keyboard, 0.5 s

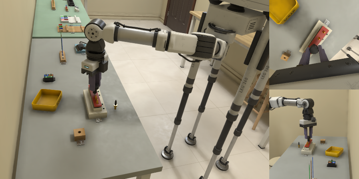R -100 490 761, 1 100 1, 42 -1 91, 28. Camera 590, 6 54 84, 99 -11 0

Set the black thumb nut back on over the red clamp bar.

> r2 x28
